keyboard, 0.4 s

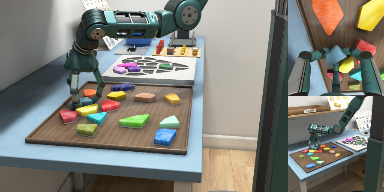R -182 364 1041, -1 100 0, 71 0 -70, 44, tips 0 -30 153, 26 15 152, -27 16 152. Base. Camera 395, 0 32 95, 100 0 0

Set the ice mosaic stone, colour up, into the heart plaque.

> d18 r32 w25 e10 x15
